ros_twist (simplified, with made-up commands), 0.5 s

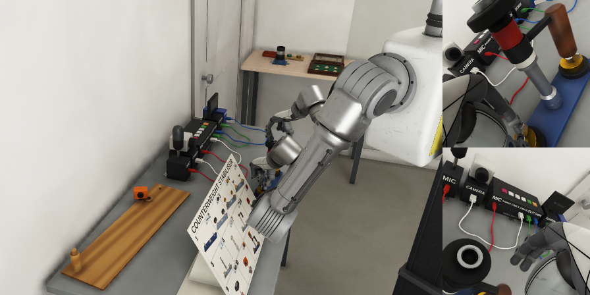R 545 -75 982, 0 0 -100, 100 5 0, 62, tips 12 12 134, 26 90 136, 7 90 135, -11 44 71. L 487 61 871, 0 -1 -100, -100 6 0, 1, tips 16 -38 134, 20 -62 136, 7 -48 68, -11 -46 60. Base. Camera -338 1028 1703, 65 -59 -48, -66 -75 3

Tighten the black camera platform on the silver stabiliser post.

right_twist: {linear: {x: -0.003, y: -0.003, z: -0.051}, angular: {x: 0.00, y: 0.00, z: 0.00}}
right_gripper: {position: 0.044}
right_thumb: {thumb_x: 0.002, thumb_y: 0.010, thumb_z: 0.000}
right_index: {index_x: 0.000, index_y: -0.016, index_z: 0.000}
right_middle: {middle_x: 0.000, middle_y: -0.016, middle_z: 0.000}
right_ring: {ring_x: 0.000, ring_y: 0.000, ring_z: 0.000}
left_twist: {linear: {x: 0.000, y: 0.000, z: 0.000}, angular: {x: 0.00, y: 0.00, z: 0.00}}
left_gripper: {position: 0.000}
left_thumb: {thumb_x: 0.000, thumb_y: 0.000, thumb_z: 0.000}
left_index: {index_x: 0.000, index_y: 0.000, index_z: 0.000}
left_middle: {middle_x: 0.000, middle_y: 0.000, middle_z: 0.000}
left_ring: {ring_x: 0.000, ring_y: 0.000, ring_z: 0.000}
cmd_vel: {linear: {x: 0.000, y: 0.000}, angular: {z: 0.000}}
